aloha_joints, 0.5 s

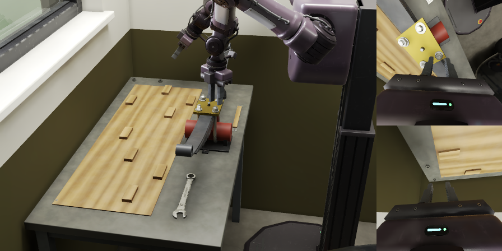R joints 93 68 -112 83 -38 -10 107, 633 -454 167, 58 -7 -81, 7 100 -3, 32. L joints 126 13 -128 119 -49 17 -116, 379 44 200, 0 0 -100, -80 60 0, 29. Torso joints 775. Base. Camera 153 1669 988, 17 -86 -48, -98 -19 -1
[2.196, 0.220, -2.239, 2.078, -0.851, 0.302, -2.019, 0.26, 1.625, 1.183, -1.946, 1.456, -0.670, -0.181, 1.870, 0.29, 0.775, 0.000, 0.000, 0.000]

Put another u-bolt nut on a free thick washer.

[2.197, 0.219, -2.238, 2.078, -0.851, 0.303, -2.019, 0.26, 1.501, 1.069, -1.895, 1.369, -0.741, -0.545, 2.418, 0.29, 0.775, 0.000, 0.000, 0.000]
